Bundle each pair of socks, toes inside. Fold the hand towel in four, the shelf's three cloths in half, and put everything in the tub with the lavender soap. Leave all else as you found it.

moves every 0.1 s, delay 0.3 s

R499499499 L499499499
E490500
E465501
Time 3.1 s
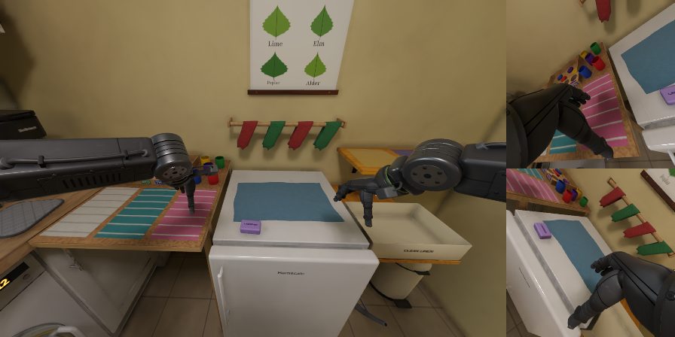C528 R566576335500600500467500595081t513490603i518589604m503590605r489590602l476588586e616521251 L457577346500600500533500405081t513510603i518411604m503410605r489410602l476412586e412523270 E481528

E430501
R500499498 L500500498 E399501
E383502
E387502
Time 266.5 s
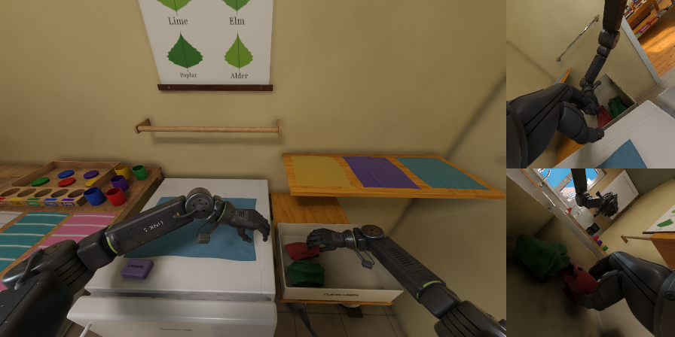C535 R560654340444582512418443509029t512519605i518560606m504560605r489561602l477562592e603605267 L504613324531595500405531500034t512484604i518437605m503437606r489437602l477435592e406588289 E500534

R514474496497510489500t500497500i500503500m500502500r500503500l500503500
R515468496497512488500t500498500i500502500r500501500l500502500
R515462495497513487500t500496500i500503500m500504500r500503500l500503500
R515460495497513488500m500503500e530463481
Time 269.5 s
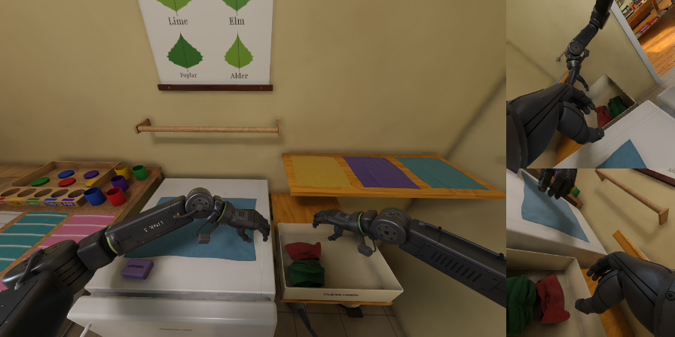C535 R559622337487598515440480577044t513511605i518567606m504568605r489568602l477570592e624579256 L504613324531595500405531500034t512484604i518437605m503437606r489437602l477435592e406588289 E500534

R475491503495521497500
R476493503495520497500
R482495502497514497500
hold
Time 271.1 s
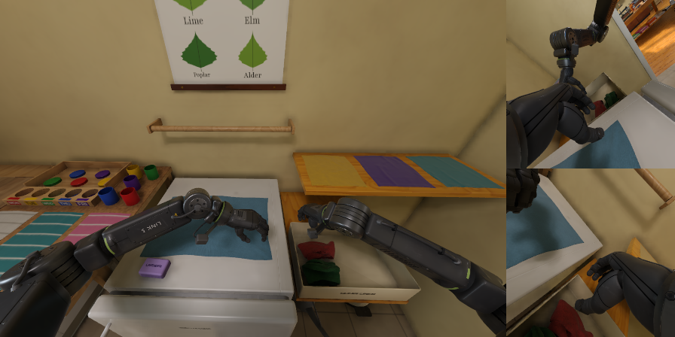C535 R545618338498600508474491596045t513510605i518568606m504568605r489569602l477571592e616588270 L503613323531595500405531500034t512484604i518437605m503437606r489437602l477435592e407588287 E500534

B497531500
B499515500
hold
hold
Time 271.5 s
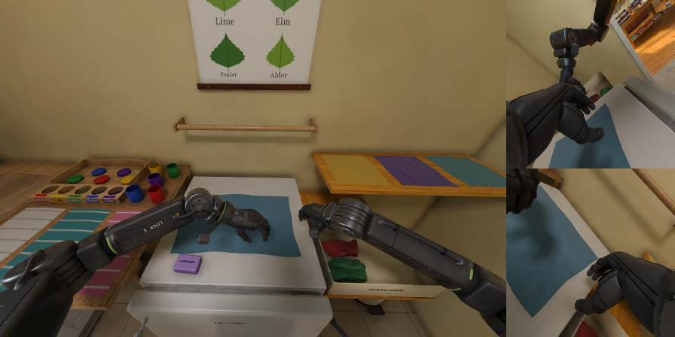C535 R547618338498600508474491596045t513510605i518568606m504568605r489569602l477571592e618588269 L505613323532595500405532500034t512484604i518437605m503437606r489437602l477435592e409588288 E500534

hold
hold
hold
hold
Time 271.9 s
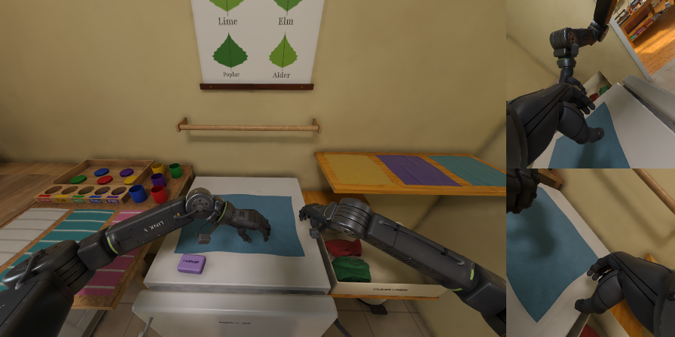C535 R546618338498600508474491596045t513510605i518568606m504568605r489569602l477571592e614588268 L504613323531595500405531500034t512484604i518437605m503437606r489437602l477435592e405588288 E500534

L500500499
hold
hold
hold
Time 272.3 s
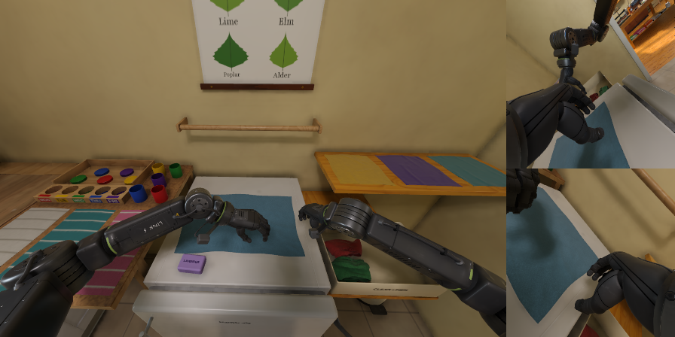C535 R546618338498600508474491596045t513510605i518568606m504568605r489569602l477571592e615588269 L504613323532595500405532500034t512484604i518437605m503437606r489437602l477435592e406588288 E500534

hold
L500498499500500499500
L503493499500500495500e500499500
L508486501500500490500e499497501
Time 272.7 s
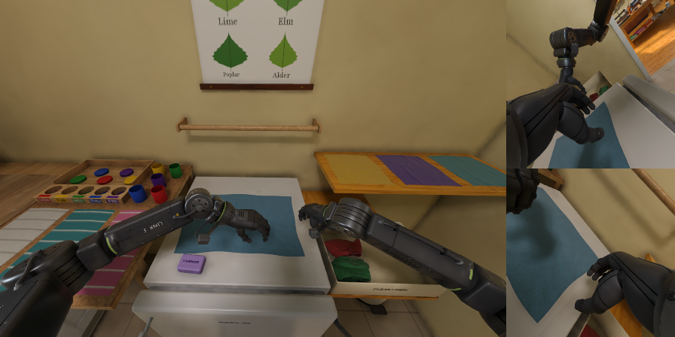C535 R546618338498600508474491596045t513510605i518568606m504568605r489569602l477571592e615588269 L504613323531595500405531500034t512484604i518437605m503437606r489437602l477435592e406588288 E500534

L512476503500499483500e497495501
L514466508500496476500e496493501
L514457516500492471500e495492500
L510450528500485467500e493490499
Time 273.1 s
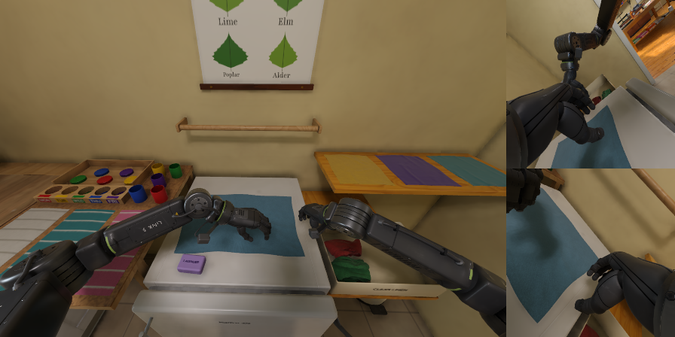C535 R546618338498600508474491596045t513510605i518568606m504568605r489569602l477571592e614588269 L507609324540592500408540500034t512484604i518437605m503437606r489437602l477435592e405587288 E500534

L502447542500477466500e493489499
L491449556499468468500e492488499
L476458569496459474500e491488498
L459474579492452482500e491487498
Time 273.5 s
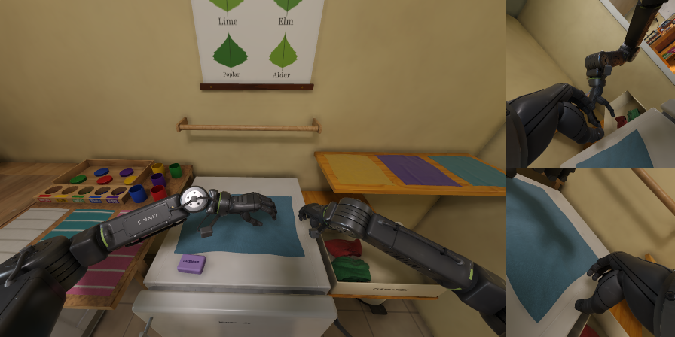C535 R546618338498600508474491596045t513510605i518568606m504568605r489569602l477571592e614588269 L511595330565575505425566491034t512484604i518437605m503437606r489437602l477435592e404585288 E500534

L443493581487447490500e491487497
L430517574481445501500e491486497
L421538560475448511500e491487496
L417553539469453518500e491487496
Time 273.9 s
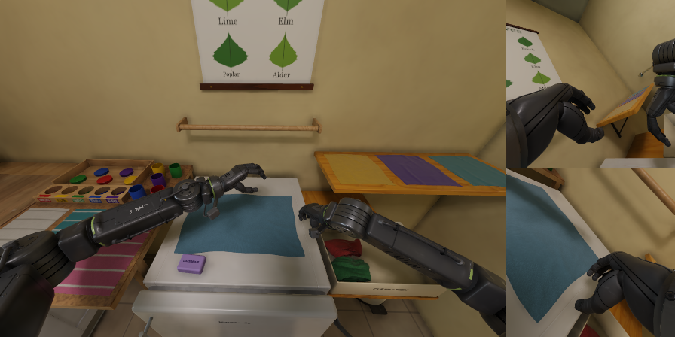C535 R546618338498600508474491596045t513510605i518568606m504568605r489569602l477571592e614588269 L504581354576555535458582461034t512484604i518437605m503437606r489437602l477435592e401580288 E500534

L419561517464461523500e492488496
L426562496461469525500e493488497
L437557479460478524500e494490497
L448547469463485521500
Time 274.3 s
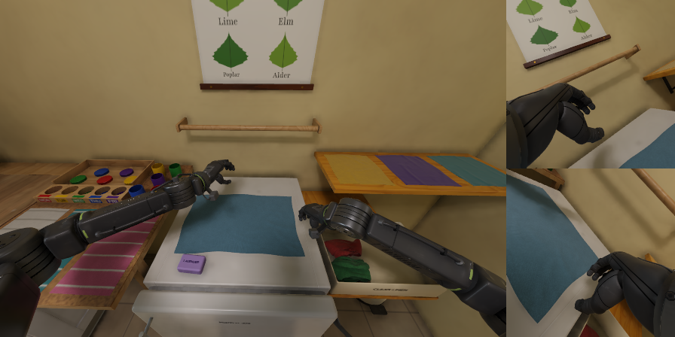C535 R546618338498600508474491596045t513510605i518568606m504568605r489569602l477571592e615588269 L477594374542575551485562423034t512484604i518437605m503437606r489437602l477435592e397575286 E500534

L460536466467491517500
L471525470474495512500
L482515478482497508500
L491508487
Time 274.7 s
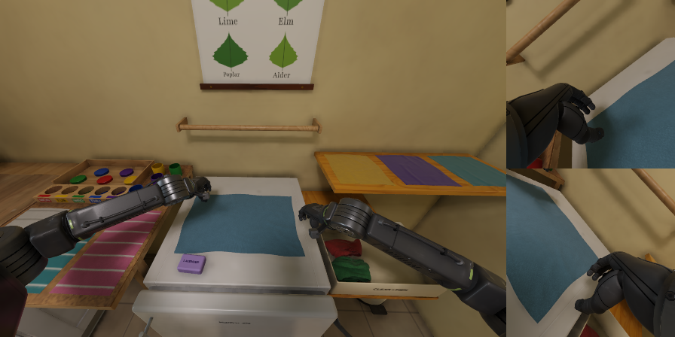C535 R546618338498600508474491596045t513510605i518568606m504568605r489569602l477571592e615588269 L456613368510597520497521402034t512484604i518437605m503437606r489437602l477435592e395572285 E500534

hold
L499500498
hold
hold
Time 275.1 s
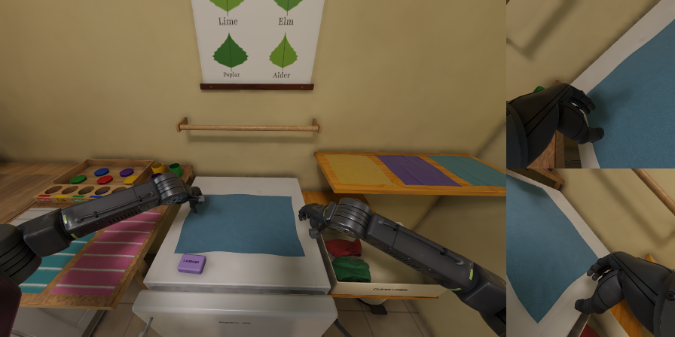C535 R546618338498600508474491596045t513510605i518568606m504568605r489569602l477571592e615588269 L449619360500600501500501400034t512484604i518437605m503437606r489437602l477435592e394570284 E500534

hold
hold
L501499499
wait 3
R492503509499504500500 L500502499t501501500i500499500m500499500r500499500l500499500
R484507519498507500500e480503526 L500505499t501502500i500498500m500498500r500498500l500498500
R478510528497510500500e473498537 L499508500499500500500t500503500i500497500m500497500r500497500l500498500
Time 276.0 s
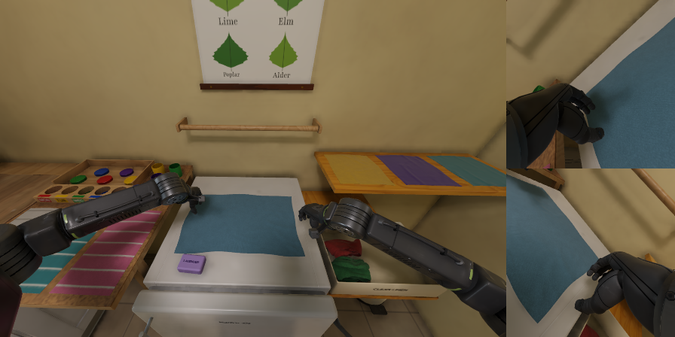C535 R546618338498600508474491596045t513510605i518568606m504568605r489569602l477571592e615588269 L449619360500600500500500400034t512484604i518437605m503437606r489437602l477435592e394570284 E500534

R476510530496511499500e473491539 L498509500l500498500
R476510530496511499500e471488539 L498509500t500503500i500497500m500497500r500497500l500497500
R476510530497511499500e470486537 L499508499
R477510530497511499500e468484536 L499508499t500503500i500497500m500497500r500497500l500497500
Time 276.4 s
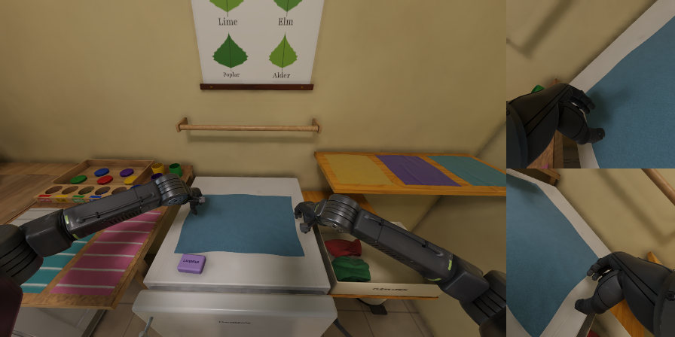C535 R542620344498600506480494598045t513510605i518568606m504568605r489569602l477571592e610589275 L449620360500600500500500400037t513485604i518436605m503435606r489435602l477433592e394571284 E500534

R478509528498511499500e468485532 L500508499
R485506520e477488522 L500506500
R492502510500504500500
hold
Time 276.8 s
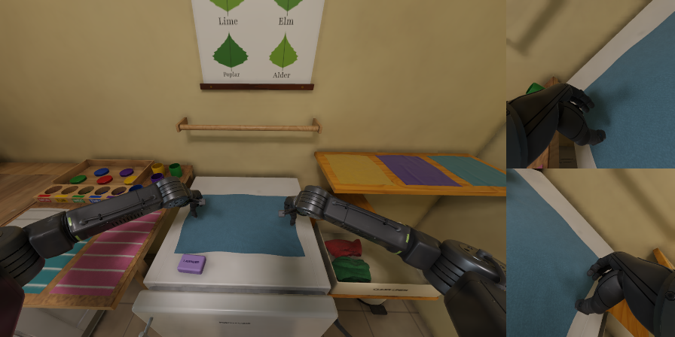C535 R534624354500600501493499600045t513510605i518568606m504568605r489569602l477571592e600585288 L449623360500600499500499400043t512488604i518433605m503432606r489432602l477430592e394572284 E500534

hold
hold
hold
R500500499
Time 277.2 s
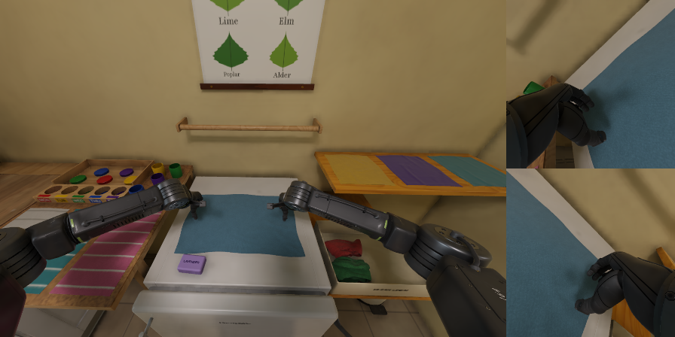C535 R531625359500600500500500600045t513510605i518568606m504568605r489569602l477571592e595581293 L449625361500600499500499400046t512490604i518431605m503431606r489431602l477429592e395572284 E500534

hold
R501500498
hold
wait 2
R500509500e498499502 L497509500
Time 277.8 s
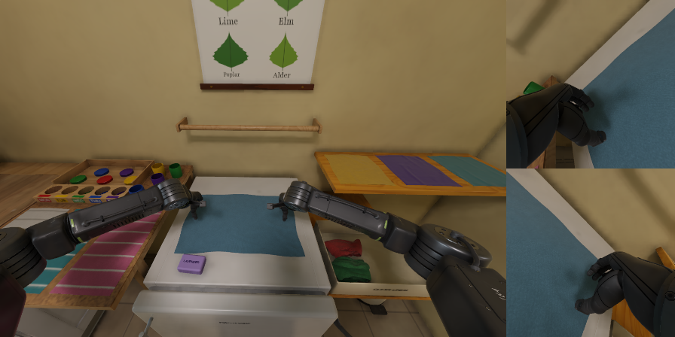C535 R531625359500600500500500600045t513510605i518568606m504568605r489569602l477571592e595582293 L449625361500600499500499400046t512490604i518431605m503431606r489431602l477429592e395572284 E500534

R500517500e497498503 L495518501
R500522501499500500500e497500502 L494523502501500501500
R500520500e497503501 L496521502
R500516500 L498516501
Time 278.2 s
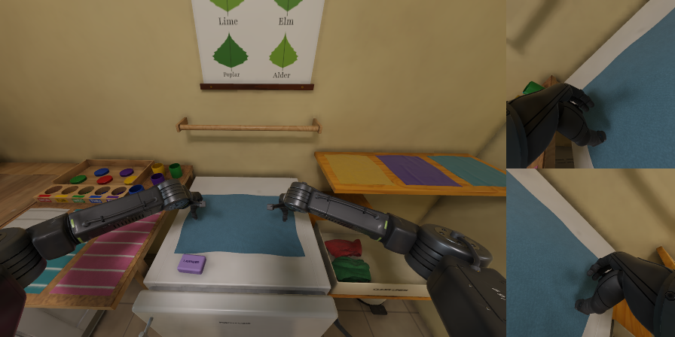C535 R531627359500600500500500600045t513510605i518568606m504568605r489569602l477571592e595581293 L448626361500600499500499400046t512490604i518431605m503431606r489431602l477429592e395572284 E500534

R500513499 L500513499
R500509499 L500509498
R500507499 L500507499
hold
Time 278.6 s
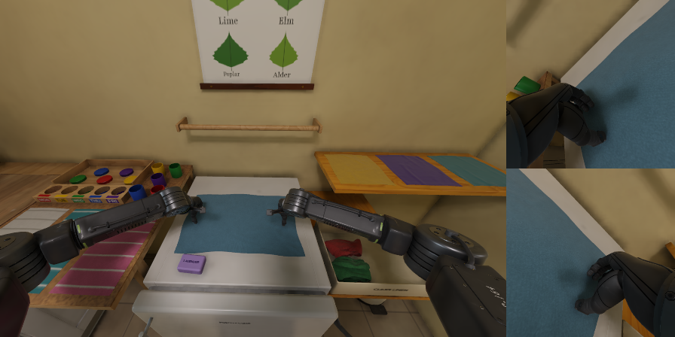C535 R531633359500600499500501600045t513510605i518568606m504568605r489569602l477571592e594582293 L447633362499600500500500400046t512490604i518431605m503431606r489431602l477429592e395575284 E500534

hold
hold
Rt500502500i500498500m500497500r500498500l500498500 Lt500498500i500503500m500503500r500503500l500501500
Rt501514498i499493499r500494500l500494500 Lt501487499i499506500r500506500l500506500
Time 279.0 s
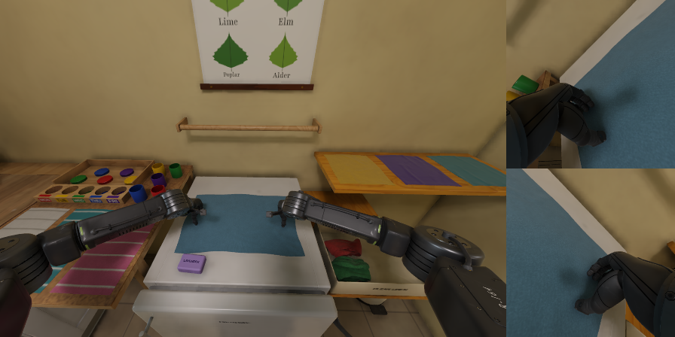C535 R530635360500600500500500600046t513510605i518568606m504569605r489569602l477571592e593583294 L447635362499600501500501400046t512490604i518431605m503431605r489431602l477429592e396576284 E500534

Rt502528494i499485498m500493499 Lt502473494i499513498m500507499
Rt503536488i499480496m500490498r500495500l500495500 Lt503465489i499518496m500509498r500505500l500505500
Rt502523492m500490498r500494500l500494500 Lt502476492m500509498r500505500l500506500
Rt500506499i500493499m500493500r500492500l500491500 Lt500494499i500507499m500506500r500507500l500507500
Rt499494504i500499501r500492500 Lt499504504i500502501r500507500l500507500
